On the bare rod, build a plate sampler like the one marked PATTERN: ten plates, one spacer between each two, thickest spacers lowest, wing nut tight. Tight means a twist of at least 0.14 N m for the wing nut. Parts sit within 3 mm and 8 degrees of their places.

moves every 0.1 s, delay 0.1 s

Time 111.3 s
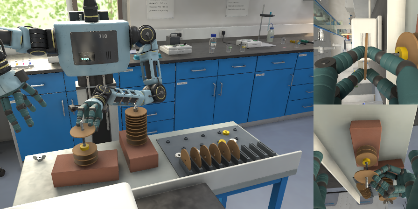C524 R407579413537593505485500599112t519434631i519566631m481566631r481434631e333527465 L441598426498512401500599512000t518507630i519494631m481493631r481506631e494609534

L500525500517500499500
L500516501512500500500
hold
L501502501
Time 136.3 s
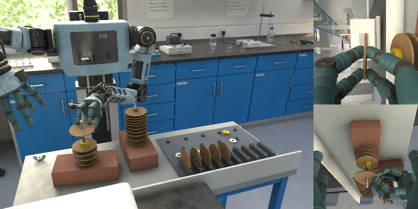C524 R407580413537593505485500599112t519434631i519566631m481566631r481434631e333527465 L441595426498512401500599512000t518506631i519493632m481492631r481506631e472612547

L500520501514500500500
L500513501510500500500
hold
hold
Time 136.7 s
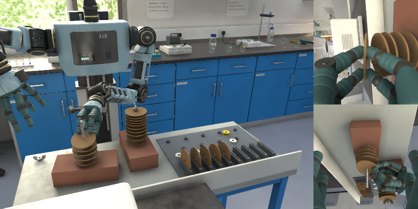C524 R407580413537593505485500599112t519434631i519566631m481566631r481434631e333527465 L441602426498527404501596527000t518506631i519492632m481492631r481506631e472612545

Lm500523486r500479488
hold
Le507500495
L500499501e524500486
Le542497474
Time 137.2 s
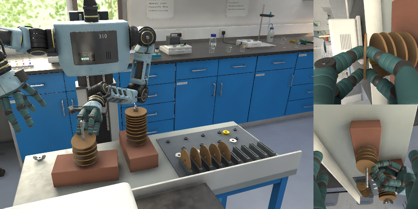C524 R407580413538593505485500599112t519434631i519566631m481566631r481434631e333527465 L441602426498528404501596528000t518506631i519493632m481492631r481506631e475612543

Le553492466
Le555485462
Le553478460
Le549471459
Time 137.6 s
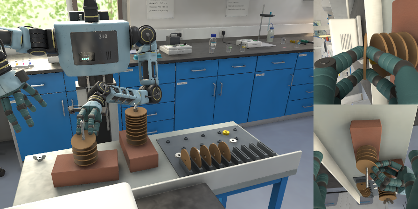C524 R407580413537593505485500599112t519434631i519566631m481566631r481434631e333527465 L441602426498527404501596527000t518506631i519493632m481492631r481506631e489610535

Le544466459
Le538461459
Le532457460
Lt501485492i500525486m500522487r500480489e526454462
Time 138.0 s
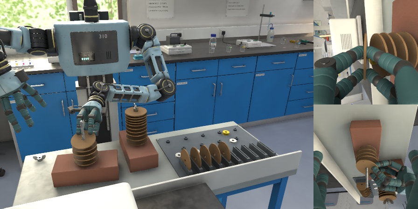C524 R407580413537593505485500599112t519434631i519566631m481566631r481434631e333527465 L441602426498527404501596527000t518506631i519493632m481492631r481506631e505599521

L501498504t500493497i500512494m500511495r500490495e518461471
L502496507t500501500i500499500m500499500r500501500e512476485
L501491515t500502500i500498500m500498500r500502500e509490497
L502485525t500504500i500496500m500496500r500504500e509498503
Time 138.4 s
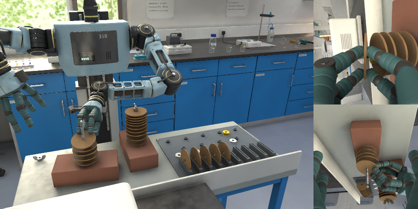C524 R407580413537593505485500599112t519434631i519566631m481566631r481434631e333527465 L441602426498527404501596527000t518507632i519491632m481491631r481508631e512586510

L504471530501501499500t500512499i500489499m500489499r500511499e510495502
L507455530502501497500t500518499i500483499m500483500r500518500e512488498
L519445526507501492500i500486499m500487500r500515500e518476494
L535445522514502485500t500508500r500509500e525465495
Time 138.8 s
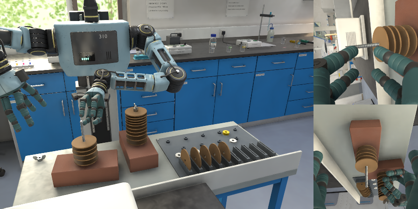C524 R407579413538593505485500599112t519434631i519566631m481566631r481434631e333527465 L443591437497530404503596529026t518521631i519479631m481479631r481520631e516583511

L550450521519503479500t500502500i500497500e532458499
L559454521522504476500e534455504
L563459523522504476500e534456510
L566463523522503477500
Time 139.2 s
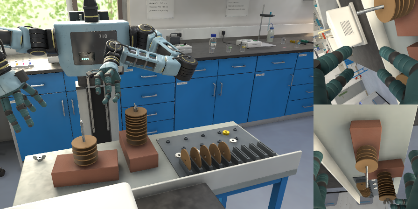C524 R407580413537593505485500599112t519434631i519566631m481566631r481434631e333527465 L460574444503550414526583549036t518526631i519474631m481475631r481525631e527570511

L568469523520503478500
L571475524519503480500
L572482524517502482500
L574488525516502483500
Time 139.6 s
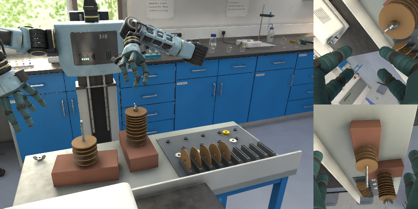C524 R407580413538593505485500599112t519434631i519566631m481566631r481434631e333527465 L484565453515567427547560565036t518526631i519474631m481474631r481525631e539558520

L574497525514502485500
L574505525513502486500e524486563
L572514525512501487500
L570521524511501488500
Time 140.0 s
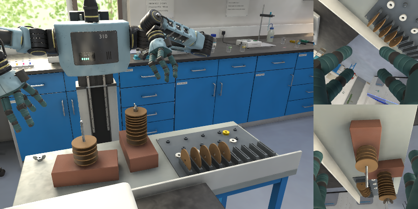C524 R408579413537593505485500599112t519434631i519566631m481566631r481434631e333527465 L510564462525575439557539572036t518526631i519474631m481474631r481525631e548552539

L567529523510501489500
L565535523509501490500
L562540522508501491500
L559545522508501492500
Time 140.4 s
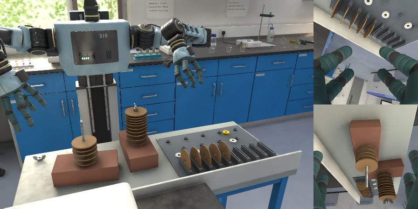C524 R408579413537593505485500599112t519434631i519566631m481566631r481434631e333527465 L533575470534578448563523575036t518526631i519474631m481474631r481526631e551547562

L557548520507501492500
L554551520507501492500
L553553519506501493500
L551555518506501494500
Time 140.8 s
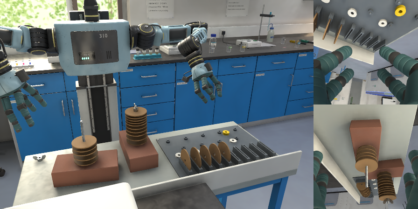C524 R408579413537593505485500599112t519434631i519566631m481566631r481434631e333527465 L554592477541579454565510575036t518526631i519474631m481474631r481526631e549542576

L546556515505501495500
L540557512504500495500
L530553506
L519545500501500498500
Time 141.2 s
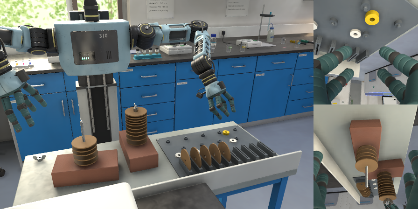C524 R408579413537593505485500599112t519434631i519566631m481566631r481434631e333526465 L570612483545579459566501575036t518526631i519474631m481474631r481526631e548542578

L508531497
L502516497
hold
hold
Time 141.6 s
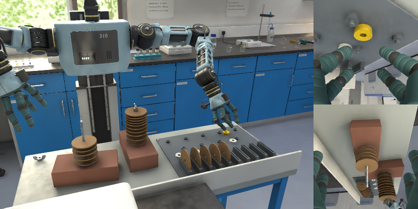C524 R408579413537593505485500599112t519434631i519566631m481566631r481434631e333526465 L574623482546579459566500575036t518526631i519474631m481474631r481526631e549546574

hold
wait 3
L498499500
hold
L498499500
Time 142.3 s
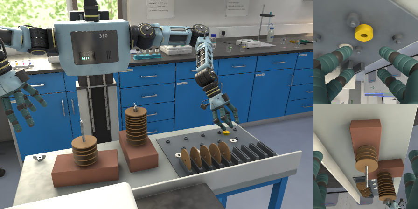C524 R408579413537593505485500599112t519434631i519566631m481566631r481434631e333526465 L574623482546579459566500575036t518526631i519474631m481474631r481526631e549547574

hold
hold
L499501500
L499506500
L499512501
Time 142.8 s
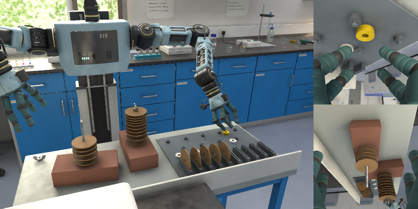C524 R408579413537593505485500599112t519434631i519566631m481566631r481434631e333526465 L573623482546579459566500575036t518526631i519474631m481474631r481526631e549547574

L499516501
L498517501
L498512500
hold
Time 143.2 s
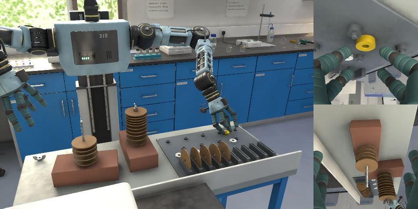C524 R408579413537593505485500599112t519434631i519566631m481566631r481434631e333526465 L573628482546579459566500575036t518526631i519474631m481474631r481526631e550549572

L499501501
hold
hold
Lt500489500i500511500m500511500r500489500
Lt500497499i500504499m500504499r500496499
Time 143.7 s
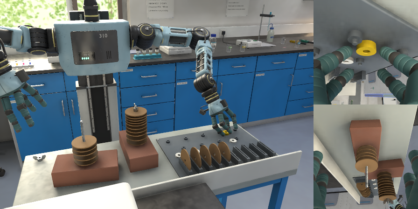C524 R408579413537593505485500599112t519434631i519566631m481566631r481434631e333526465 L573629481546579459566500575035t518525631i519475631m481475631r481525631e550550572

Lt500494499i500511498m500509498r500490498
Lt500492497i500516495m500513495r500487495
Lm500512496
L500499501i500513497
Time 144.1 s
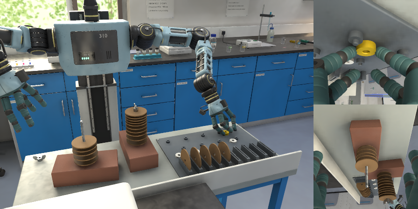C524 R408579413537593505485500599112t519434631i519566631m481566631r481434631e333526465 L573629481546579459566501575022t518519630i519481630m481487628r481513628e550550572

L499491502i500512496m500504499r500497499
L498478503m500501500
L491461502500502499500t500493499i500510497m500498502r500501502
L482446501500504499500t500494499i500509498m500497502r500503502
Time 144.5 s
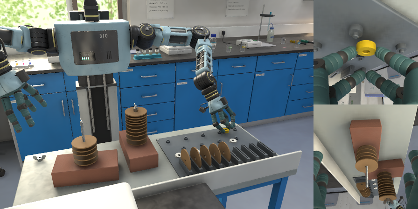C524 R408579413537593505485500599112t519434631i519566631m481566631r481434631e333527465 L573625482546579459566500575022t518519630i519481631m481492627r481508627e550548573

L468442493500508500500t500493498i500510497m500499501r500501501
L454447484500513500500i500512496m500501499r500499499
L445454476500517500500t500492498m500502499r500498499
L441458472500519500500i500513496
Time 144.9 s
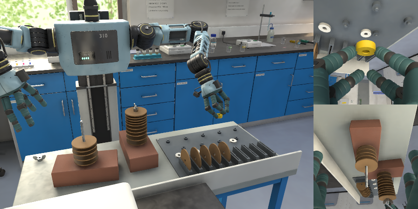C524 R408579413537593505485500599112t519434631i519566631m481566631r481434631e333526465 L558604477540579453576500565022t518519630i519481631m481491627r481509627e549543576

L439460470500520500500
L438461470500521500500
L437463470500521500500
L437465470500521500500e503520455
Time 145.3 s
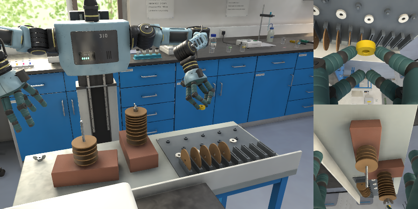C524 R408579413537593505485500599112t519434631i519566631m481566631r481434631e333526465 L537591466528579445589499545022t518519631i519481631m481492627r481508627e551549567

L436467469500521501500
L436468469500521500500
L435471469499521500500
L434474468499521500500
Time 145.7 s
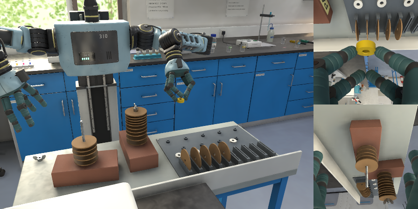C524 R408579413537593505485500599112t519434631i519566631m481566631r481434631e333527465 L514580454514579440598499521022t518519631i519481631m481492627r481508627e550555547

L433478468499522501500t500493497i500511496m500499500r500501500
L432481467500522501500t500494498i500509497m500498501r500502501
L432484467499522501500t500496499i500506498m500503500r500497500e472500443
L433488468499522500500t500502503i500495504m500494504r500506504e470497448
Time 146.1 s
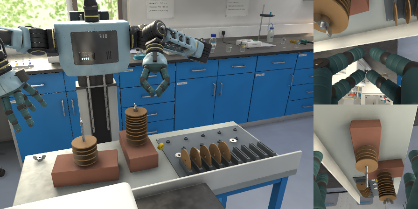C524 R408579413537593505485500599112t519434631i519566631m481566631r481434631e333527465 L490573442497579439600500495005t518512629i519491628m481491628r481508628e542557525

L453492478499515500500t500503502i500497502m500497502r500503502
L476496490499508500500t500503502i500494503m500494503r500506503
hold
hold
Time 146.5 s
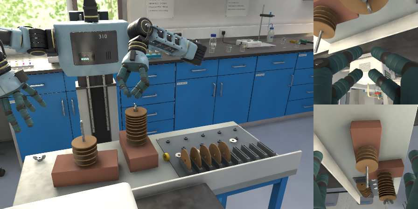C524 R407580413537593505485500599112t519434631i519566631m481566631r481434631e333527465 L478571435489579440598499481012t518515631i519487631m481487631r481513631e537556516

L501499502500500500500
hold
L501499501500502500500t500509500i500490500m500490500r500510500
L507499501501507499500t500511500i500488500m500488500r500512500
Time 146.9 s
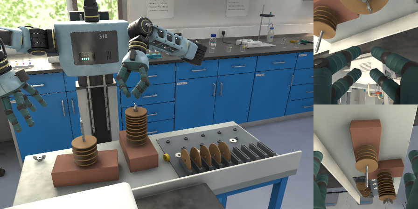C524 R407579413537593505485500599112t519434631i519566631m481566631r481434631e333527465 L478571436489579440598499481013t518515631i519486631m481486631r481514631e537556516

L514498502502514498500i500490500m500490500
L522497503503521497500
L526497503504527497500
L529497502504530497500
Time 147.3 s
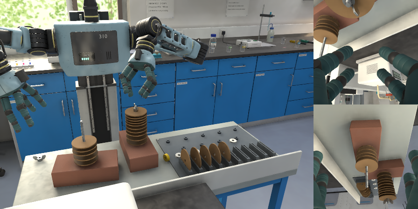C524 R407579413537593505485500599112t519434631i519566631m481566631r481434631e333527465 L483570436481581445593498463034t518525631i519475631m481475631r481525631e539556519

L529500502505531496500
L529505502505531496500
L528515503505531496500
L528531502504531496500
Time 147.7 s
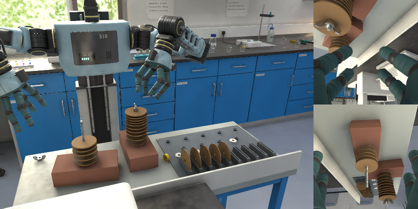C524 R407579413537593505485500599112t519434631i519566631m481566631r481434631e333527465 L493571437466586461573498432035t518526631i519474631m481474631r481526631e541555522

L526547502504529496500
L522561502503525496500
L517568502502520497500
L513572502502515497500
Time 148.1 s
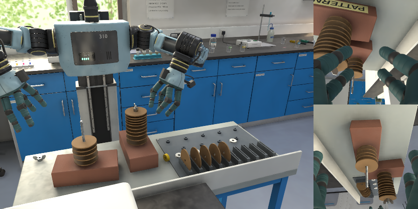C524 R408579413537593505485500599112t519434631i519566631m481566631r481434631e333527465 L502591438458589480543499410035t518526631i519474631m481474631r481526631e540561522

L509571502501511498500e493521500
L505568501501508498500e492519499
L501561501500505498500
L497550500
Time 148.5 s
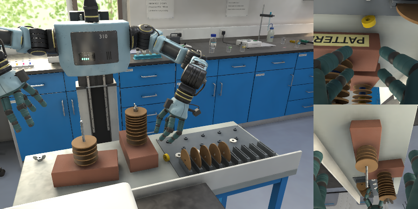C524 R408579413537593505485500599112t519434631i519566631m481566631r481434631e333527465 L504616438458590486532501405035t518526631i519474631m481474631r481526631e537569522

L495535500
L497519500
hold
hold
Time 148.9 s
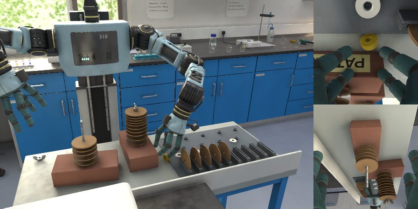C524 R408579413537593505485500599112t519434631i519566631m481566631r481434631e333527465 L504625438458590486531500405035t518526631i519474631m481474631r481526631e535572522

hold
L501495501502499494500
L503493503504499487500
L502493504506499482500
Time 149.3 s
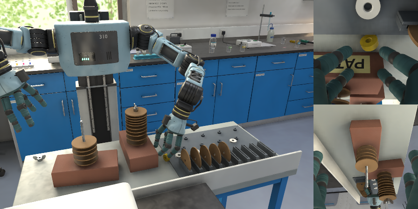C524 R408579413537593505485500599112t519434631i519566631m481566631r481434631e333527465 L504624438464593488532500405035t518526631i519474631m481474631r481526631e535571521

L501496506507500480500
L500498506507500479500
L499499506507500479500
L499500506506500479500
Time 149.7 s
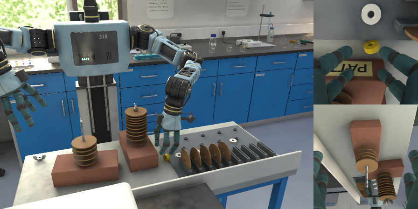C524 R407579413537593505485500599112t519434631i519566631m481566631r481434631e333527465 L505623440485599495532500405035t518526631i519474631m481474631r481526631e534568517

L499500506506500479500
L499502505506500480500
L499505504506500483500
L499509503504500489500
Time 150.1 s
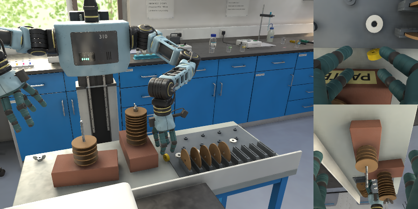C524 R407579413537593505485500599112t519434631i519566631m481566631r481434631e333527465 L505624441509600503533500405035t518526631i519474631m481474631r481526631e530566512

L500511503502500494500
L503510504
L504506505
L506502506
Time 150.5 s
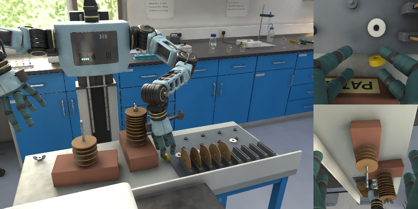C524 R407579413537593505485500599112t519434631i519566631m481566631r481434631e333527465 L506628443517598506533500406035t518526631i519474631m481474631r481526631e527567510

L507499506
L508498506
L508497506
L508497506
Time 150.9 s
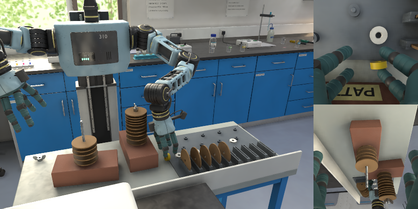C524 R407579413537593505485500599112t519434631i519566631m481566631r481434631e333527465 L508628444517598506533500405035t518526631i519474631m481474631r481526631e529567511

L509497505
L509497505
L508497504
L506498504
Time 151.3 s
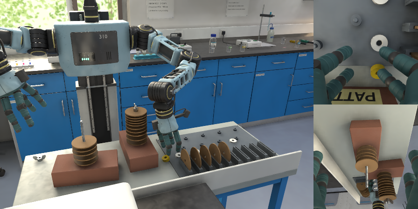C524 R407579413537593505485500599112t519434631i519566631m481566631r481434631e333527465 L511627446516598506533500405035t518526631i519474631m481474631r481526631e531566513

hold
hold
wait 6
L496500500504499499500
L491500499509498498500
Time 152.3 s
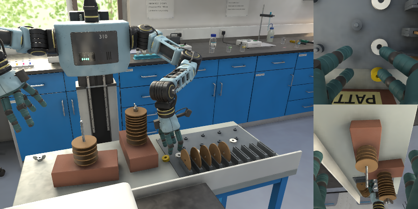C524 R407579413537593505485500599112t519434631i519566631m481566631r481434631e333527465 L512627446517598506533500406035t518526631i519474631m481474631r481526631e531566513

L488501498512497497500
L488502498512497497500
L491505499508497498500
L495507500
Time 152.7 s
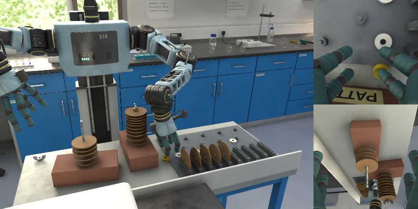C524 R407580413537593505485500599112t519434631i519566631m481566631r481434631e333527465 L508627445519596520536512408035t518526631i519474631m481474631r481526631e523566506

L498506501
hold
hold
hold
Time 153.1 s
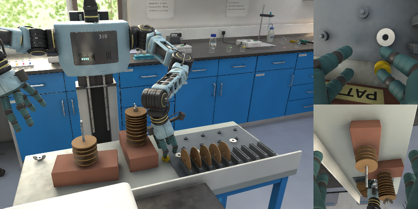C524 R407579413538593505485500599112t519434631i519566631m481566631r481434631e333527465 L507628445519596522537513408035t518526631i519474631m481474631r481524630e522567505

Lr500502502
L503502504r500503502
L504501506
L506501508r500504502
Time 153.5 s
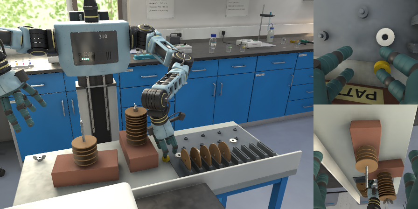C524 R407580413538593505485500599112t519434631i519566631m481566631r481434631e333527465 L507628445519596521537513408035t518526631i519474631m481474631r481524630e523567506

L507501509
L508501510
L508502510
L507502511
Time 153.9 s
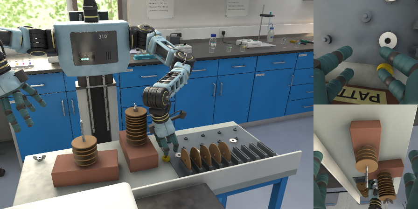C524 R407579413538593505485500599112t519434631i519566631m481566631r481434631e333527465 L508627447519596521537513408035t518526631i519474631m481474631r481526631e525567507

L506502512
L505503514
L504503514
L502500513r500501500
